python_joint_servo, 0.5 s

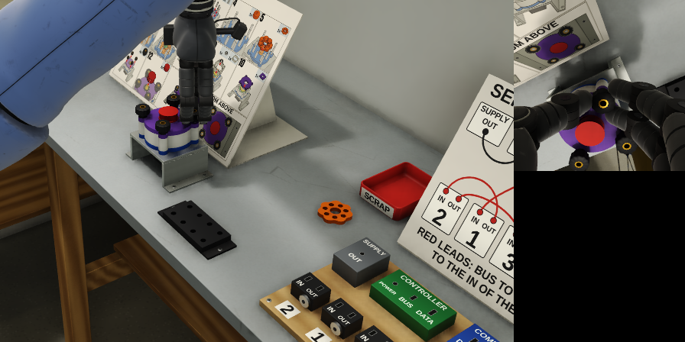R joints 132 22 -125 119 -57 25 -51, 648 -55 123, 0 0 -100, -59 -81 -1, 13, tips 0 -18 176, 15 18 178, -15 17 178. Torso joints 546. Camera -159 -977 832, 60 57 -56, 71 -70 5
arm.servo_j([2.298, 0.383, -2.183, 2.074, -0.989, 0.437, -0.896])
arm.gripper.move(0.013)
arm.move_thumb(0.000, -0.018, 0.176)
arm.move_index(0.015, 0.018, 0.178)
arm.move_middle(-0.015, 0.017, 0.178)
torso.move(0.546)

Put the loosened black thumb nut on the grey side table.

arm.servo_j([2.329, 0.364, -2.225, 2.076, -0.940, 0.456, -1.430])
arm.gripper.move(0.000)
arm.move_thumb(0.000, -0.007, 0.172)
arm.move_index(0.015, 0.008, 0.175)
arm.move_middle(-0.015, 0.010, 0.175)
torso.move(0.547)
